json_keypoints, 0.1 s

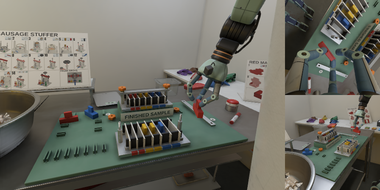R 312 -109 1028, 16 28 -94, 99 -1 17, 29, tips 0 -25 146, 15 9 144, -21 13 146. Base. Camera -62 267 1225, 86 -36 -35, -38 -92 2
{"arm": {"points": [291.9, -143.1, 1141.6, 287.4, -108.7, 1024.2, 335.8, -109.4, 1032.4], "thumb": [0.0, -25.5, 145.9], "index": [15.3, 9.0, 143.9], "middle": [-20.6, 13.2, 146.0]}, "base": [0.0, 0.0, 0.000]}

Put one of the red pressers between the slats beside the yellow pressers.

{"arm": {"points": [302.5, -93.3, 1149.1, 301.9, -58.8, 1032.9, 335.7, -56.1, 1038.7], "thumb": [0.0, -20.4, 144.2], "index": [16.1, 9.4, 143.6], "middle": [-16.1, 7.3, 143.7]}, "base": [-0.1, -0.2, 0.000]}
